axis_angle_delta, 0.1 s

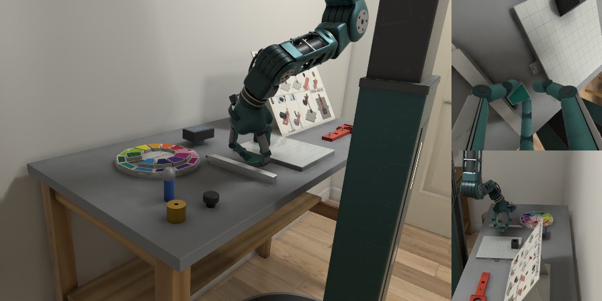R 161 44 35, -3 -40 -91, -90 -39 20, 31, tips 0 -26 153, 18 10 151, -22 12 152. Base. Camera -220 762 317, 53 -79 -32, -82 -57 5

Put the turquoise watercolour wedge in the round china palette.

position: 0.0 -0.1 1.6; rotation: 0.08 0.00 -1.00 5.9; gripper: 1.3; thumb: 0.0 0.8 -0.3; index: -0.5 -0.3 -0.1; middle: 0.8 -0.5 -0.2
base: 0.0 0.0 0.0
